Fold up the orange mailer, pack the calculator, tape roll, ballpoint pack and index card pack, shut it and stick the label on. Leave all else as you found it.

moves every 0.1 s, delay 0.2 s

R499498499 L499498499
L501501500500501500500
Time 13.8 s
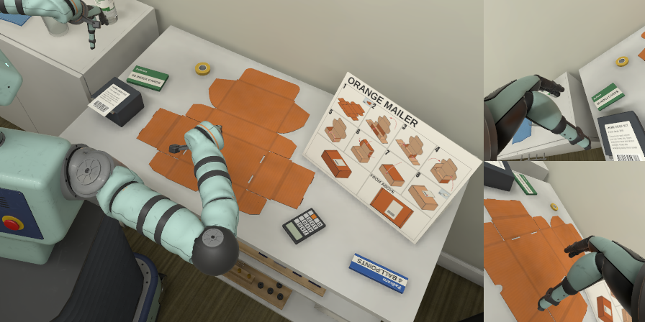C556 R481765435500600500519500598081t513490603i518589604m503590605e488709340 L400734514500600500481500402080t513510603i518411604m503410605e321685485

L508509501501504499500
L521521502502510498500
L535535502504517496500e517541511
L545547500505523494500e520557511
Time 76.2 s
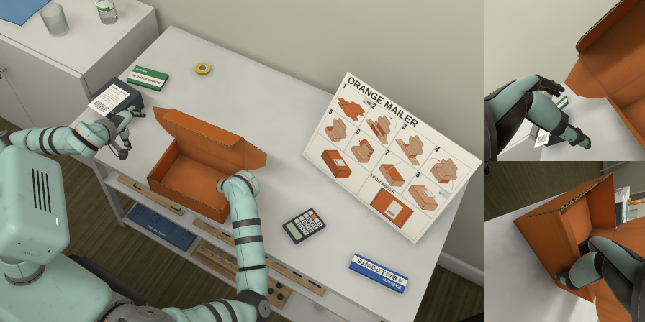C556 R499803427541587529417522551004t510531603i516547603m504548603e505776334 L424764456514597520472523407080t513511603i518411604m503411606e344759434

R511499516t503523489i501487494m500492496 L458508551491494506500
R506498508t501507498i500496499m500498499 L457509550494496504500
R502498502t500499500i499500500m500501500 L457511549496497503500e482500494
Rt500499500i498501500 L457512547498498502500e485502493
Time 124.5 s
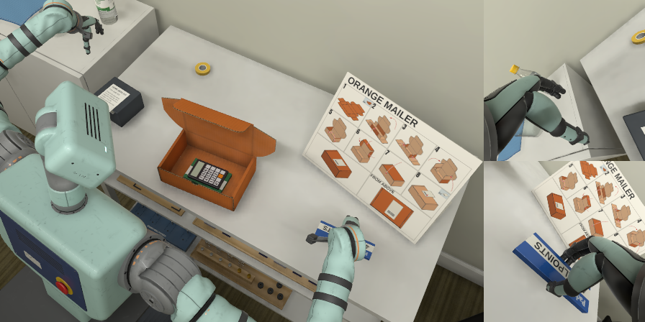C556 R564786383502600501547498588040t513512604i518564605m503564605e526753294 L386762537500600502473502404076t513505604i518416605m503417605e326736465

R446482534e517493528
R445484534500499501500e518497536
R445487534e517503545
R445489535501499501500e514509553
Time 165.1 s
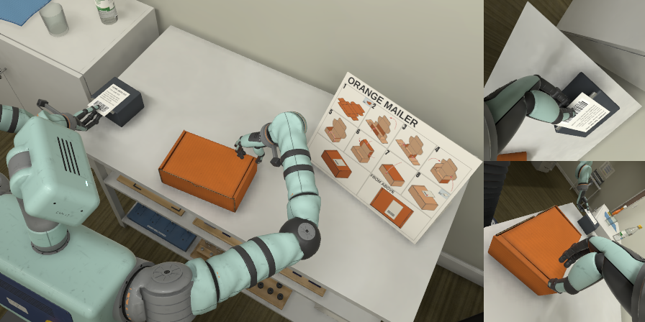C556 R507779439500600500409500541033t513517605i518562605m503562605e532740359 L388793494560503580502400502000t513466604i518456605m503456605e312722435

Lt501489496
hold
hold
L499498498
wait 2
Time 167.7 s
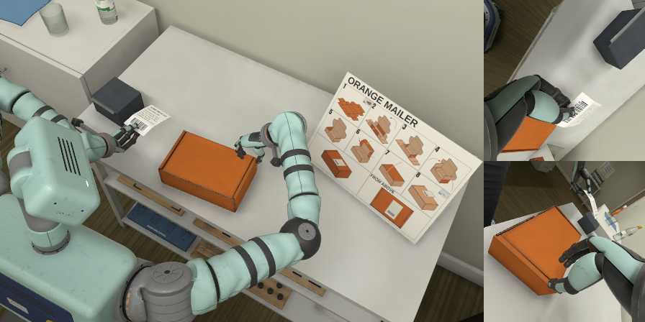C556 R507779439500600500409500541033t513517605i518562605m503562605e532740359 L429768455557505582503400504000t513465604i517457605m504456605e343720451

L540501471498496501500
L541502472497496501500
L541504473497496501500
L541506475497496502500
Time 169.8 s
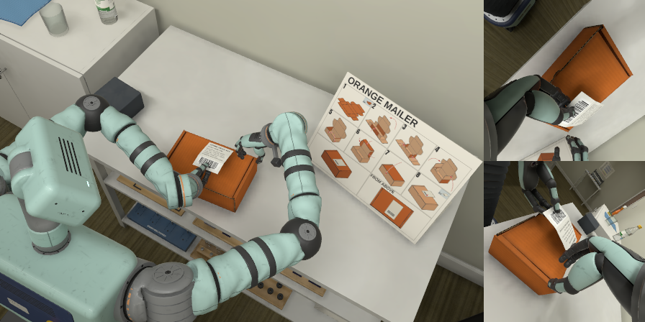C556 R507779439500600500409500541033t513517605i518562605m503562605e532740359 L477777429540517590507401516000t514465604i518457605m504456605e410728436

L498502504495501499500
L499504505494501500500
L499504505494501500500
L499505503
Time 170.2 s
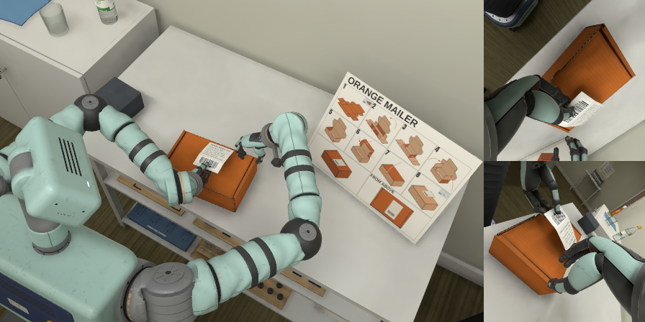C556 R507779439500600500409500541033t513517605i518562605m503562605e532740359 L477778430541521589507402520000t514465604i518457605m504456605e407729438

L499507500
L499507499499500501500
R497499500 L499506499497500501500
R486500505 L499505500494500502500
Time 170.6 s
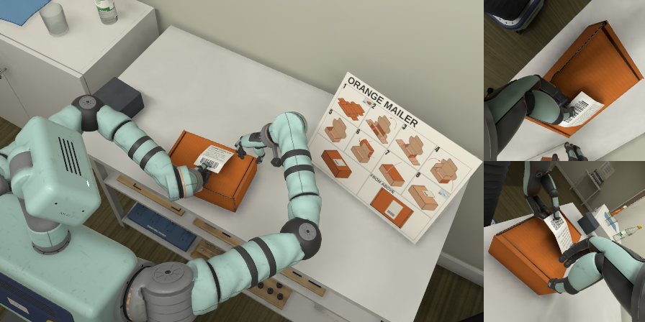C556 R507779439500600500409500541033t513517605i518562605m503562605e532740359 L477781432541526587507403525000t514465604i518457605m504456605e406732439

R473502510500501500500 L499504501492500504500
R463503513500502500500
R460504514
R464506513 L498498500499500500500
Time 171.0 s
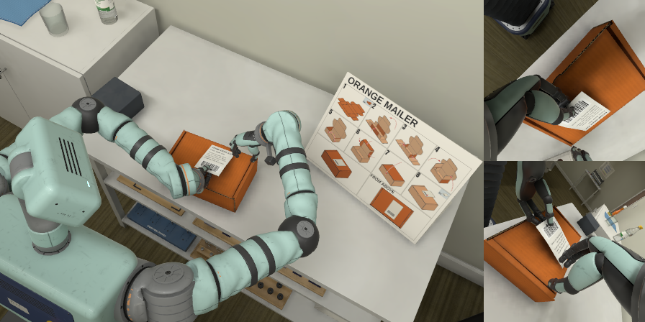C556 R501780441500600500409500541033t513517605i518562605m503562605e530741362 L477784432540534585511406532000t514465604i518457605m504456605e405733439

R471508510500501500500
R483511505 L499499499
R494514501
R499514499501500500500
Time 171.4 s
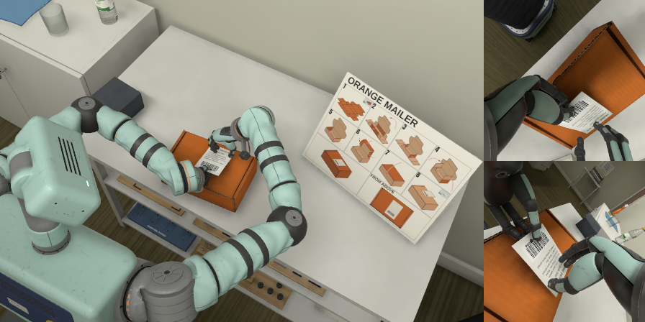C556 R485784447500600499410500543033t513517605i518562605m503562605e524744369 L477784432540536584512407534000t514465604i518457605m504456605e405733439

R499512499
R499506499
R499505499
hold
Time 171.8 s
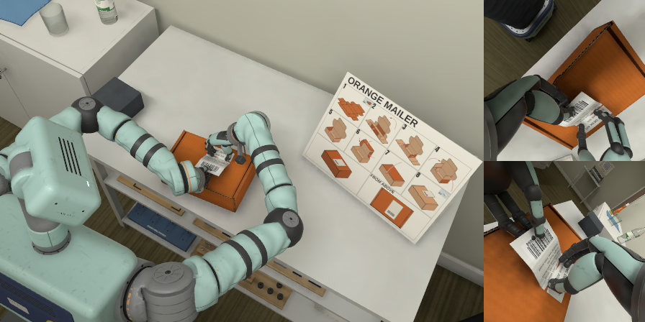C556 R485789447500600500410500543033t513516605i518562605m503562605e523747369 L477784432540536584512407534000t514465604i518457605m504456605e405733439

hold
Rt500501500 L499497500496500502500t501492498i499505498
Rm500501501 L499496500492500504500t500497499i500502499m500501499
Ri500501500 L499496501490500504500t500501500i500499500m500499500
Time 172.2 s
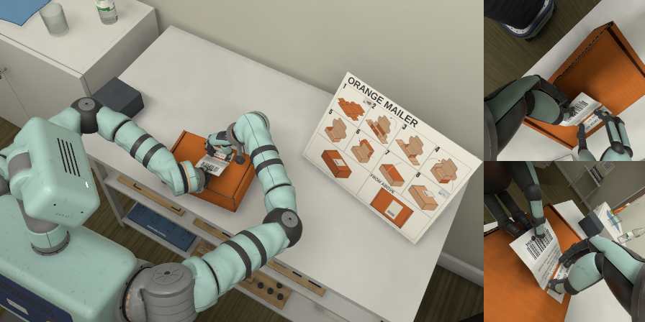C556 R485789447500600500410500543033t513516605i518562605m503561605e523747369 L477785432540536584512407534000t514465604i518457605m504456605e405733439

Rt499501500m500502501 L499495501490500504500m500498500
L499496501494500503500t500502500i500498500m500498500
L499497500t500502500i500497500m500498500
Rt499502500 L497497496t500505500i500493500m500494500
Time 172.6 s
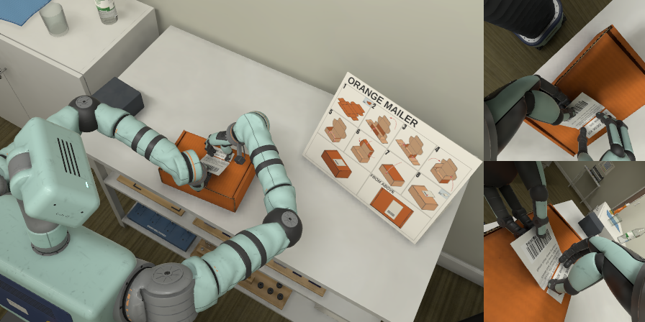C556 R485789447500600501410500543033t513516604i518562605m503561605e523747369 L477784432537551578518414548000t513467604i518456605m504454605e404732440

L495497492t500505500i500492500
Ri500501501m501503502 L494497490i499493500m500496500e500502500
L493496487t500503500m499498499
L491496482t500502501
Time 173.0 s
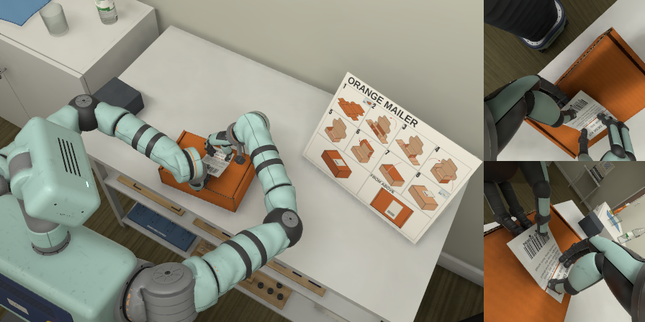C556 R485789447500600500410500543033t514516604i518562605m504561605e523747369 L476784431537551578518414548009t513470604i518449605m504448606e404732440

Rt498501500i500501500m499503501 L490496479i500501500
Rm499503501 L493496485i500502500
Rt499500500 Lm500501500
Rt499499500 Li500502500
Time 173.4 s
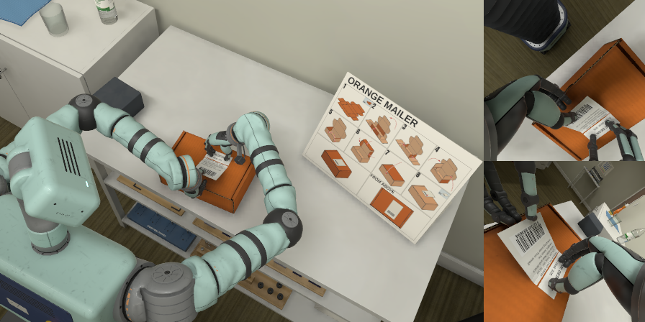C556 R485789447499600501410499543031t513518604i518562606m504561605e523747369 L473783424537551578518414548015t513474605i517445605m503446605e405731440

hold
Rt499498500m499503501
hold
Rt500498501
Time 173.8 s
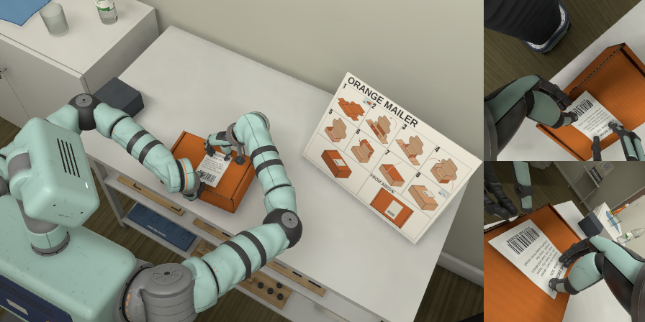C556 R485789447500600501410499543032t512518604i518562605m504562605e523747369 L473782423537551578518414548014t513474605i518448605m503447605e405730440

L500499501
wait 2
Rt500497501
Rt500497500i500500499
R501501499t500496500 L493498504500500503500
R500492498 L481496511499501507500
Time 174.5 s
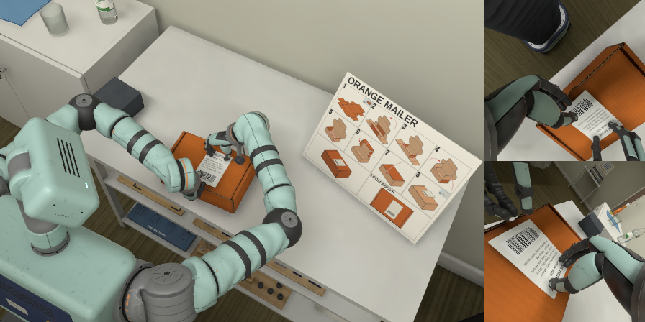C556 R485789447500600501410500543032t513518605i518562605m503562605e523747369 L473782423537551578518414548014t513474605i518448605m503447605e405730440

R496488491i500500501e507492495 L471494517499501511500t500505500i500495500m500495501
R488490478t500501500i500500501m500499500 L464492521499501513500t500511500i500489500m500489501
R487499475 L462493523498500513500t500516500i500484500m500484501
R492509485m501498499 L462495525498499512500t500516500i500484500m500484500
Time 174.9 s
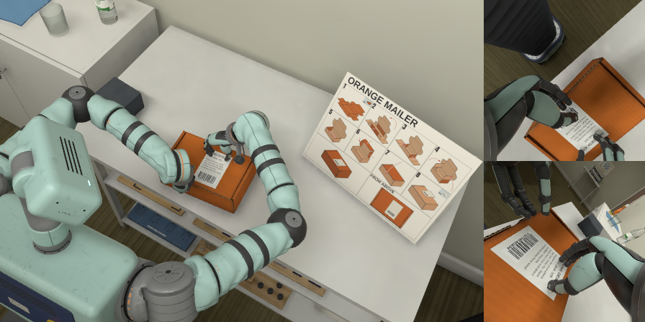C556 R484786445500600500410500543036t512515605i518563605m503565606e525745368 L464781429531556577529418549017t513476605i518446605m503445605e401727443

R498512495 L464497528497498511500
R499507499 L464497530497498510500
R499498499 L464497530497498510500e471498509
R499491498m500499500 L465497529497498510500
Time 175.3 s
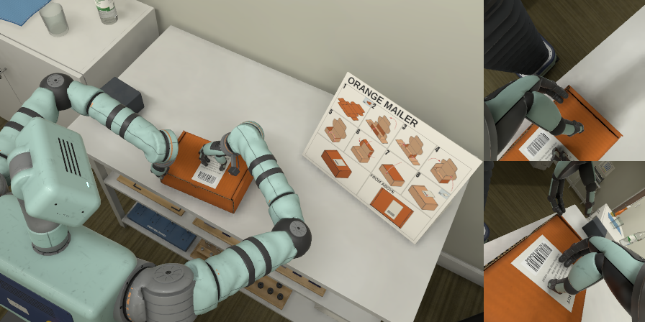C556 R481789439500600501410500543034t513516605i518562606m504563605e528747363 L448780441520564574542426552051t513492605i518429605m503428606e389722449

R495487490 L467497527498498509500
R488491476 L470497523498498509500
R488500474 L478497516499499507500
R493511485 L490498507500499503500
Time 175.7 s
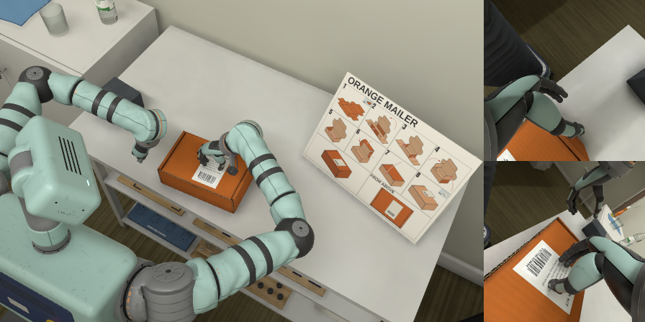C556 R480786436500600500410500543033t512516605i518562606m504562605e529745362 L432779453510569572550434556053t513493605i518428605m503427606e376720452

R498513495
R499506499 L500499500
R501491499t500495500i500506500m500506500
R503472499t500488499i500512499m500512500
